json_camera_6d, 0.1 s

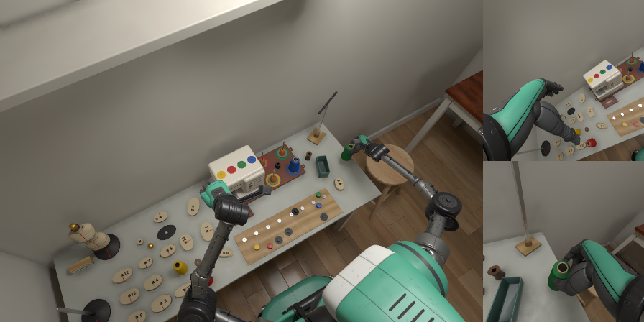R 539 -65 1569, -35 33 88, 31 -84 44, 21, tips 15 21 124, 14 70 126, 7 44 67, -10 40 60, -21 40 54. L -52 125 949, 4 48 88, 48 76 -44, 96, tips 15 12 123, 21 -106 124, 4 -106 125, -13 -107 122, -28 -104 102. Base. Camera 1507, -4 -48 -88
{"right": {"position": [0.539, -0.065, 1.569], "rotation": [-0.882, -0.430, -0.192, 0.315, -0.842, 0.438], "gripper": 0.021, "thumb": [0.015, 0.021, 0.124], "index": [0.014, 0.070, 0.126], "middle": [0.007, 0.044, 0.067], "ring": [-0.010, 0.040, 0.060], "little": [-0.021, 0.040, 0.054]}, "left": {"position": [-0.052, 0.125, 0.949], "rotation": [0.876, -0.437, 0.202, 0.480, 0.761, -0.437], "gripper": 0.096, "thumb": [0.015, 0.012, 0.123], "index": [0.021, -0.106, 0.124], "middle": [0.004, -0.106, 0.125], "ring": [-0.013, -0.107, 0.122], "little": [-0.028, -0.104, 0.102]}, "base": [0.000, 0.000, 0.000]}

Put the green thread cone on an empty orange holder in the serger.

{"right": {"position": [0.551, -0.076, 1.523], "rotation": [-0.882, -0.430, -0.193, 0.313, -0.841, 0.441], "gripper": 0.006, "thumb": [0.017, 0.041, 0.119], "index": [0.017, 0.050, 0.120], "middle": [0.007, 0.044, 0.065], "ring": [-0.010, 0.041, 0.057], "little": [-0.021, 0.040, 0.053]}, "left": {"position": [-0.051, 0.125, 0.949], "rotation": [0.876, -0.437, 0.202, 0.480, 0.761, -0.436], "gripper": 0.096, "thumb": [0.015, 0.012, 0.123], "index": [0.021, -0.106, 0.124], "middle": [0.004, -0.106, 0.125], "ring": [-0.013, -0.107, 0.122], "little": [-0.028, -0.104, 0.102]}, "base": [0.000, 0.000, 0.000]}
